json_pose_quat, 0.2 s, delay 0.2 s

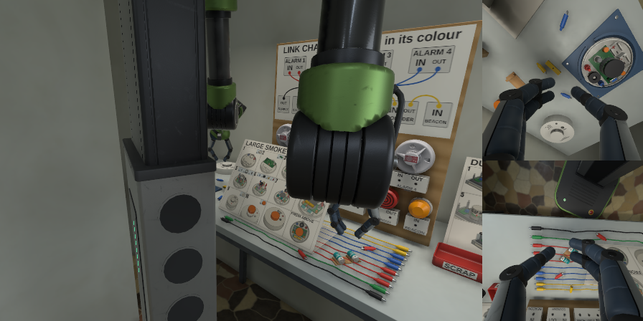R 287 -106 149, -3 0 -100, -47 88 2, 21, tips 0 -20 145, 12 18 147, -12 18 146. L 247 597 155, 3 1 -100, -87 50 -2, 24, tips 0 21 145, 12 -20 146, -12 -20 146. Base. Camera -205 -486 474, 44 86 -27, 89 -45 1
{"right": {"position": [0.287, -0.106, 0.149], "rotation": [0.016, 0.244, -0.970, -0.004], "gripper": 0.021, "thumb": [0.000, -0.020, 0.145], "index": [0.012, 0.018, 0.147], "middle": [-0.012, 0.018, 0.146]}, "left": {"position": [0.247, 0.597, 0.155], "rotation": [0.015, -0.500, 0.866, -0.004], "gripper": 0.024, "thumb": [0.000, 0.021, 0.145], "index": [0.012, -0.020, 0.146], "middle": [-0.012, -0.020, 0.146]}, "base": [0.000, 0.000, 0.000]}

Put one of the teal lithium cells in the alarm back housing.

{"right": {"position": [0.313, -0.094, 0.133], "rotation": [-0.060, -0.080, -0.992, -0.079], "thumb": [0.000, -0.020, 0.146], "middle": [-0.012, 0.018, 0.147]}, "left": {"position": [0.308, 0.517, 0.240], "rotation": [0.046, -0.480, 0.876, 0.017], "gripper": 0.017, "thumb": [0.000, 0.020, 0.145], "index": [0.012, -0.019, 0.146], "middle": [-0.012, -0.019, 0.146]}}
